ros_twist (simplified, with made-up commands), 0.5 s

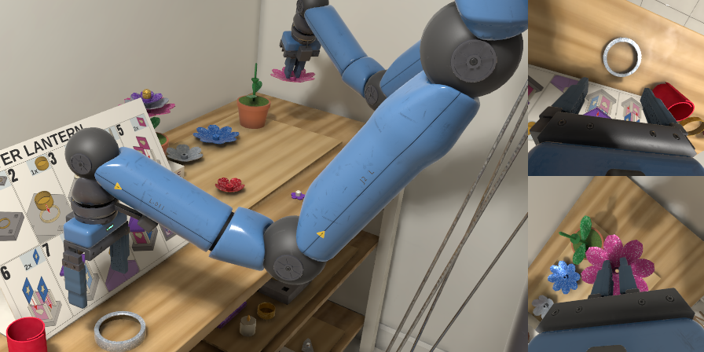R 605 -574 186, 28 -32 -91, -74 -68 0, 16. L 551 323 89, 0 0 -100, 0 100 0, 94. Base. Camera -2 991 720, 35 -82 -45, -90 -42 7

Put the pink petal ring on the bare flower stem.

right_twist: {linear: {x: 0.022, y: -0.018, z: 0.062}, angular: {x: 0.00, y: 0.00, z: 0.01}}
right_gripper: {position: 0.010}
left_twist: {linear: {x: 0.000, y: 0.000, z: 0.000}, angular: {x: 0.00, y: 0.00, z: 0.00}}
left_gripper: {position: 0.094}
cmd_vel: {linear: {x: 0.000, y: 0.000}, angular: {z: 0.000}}
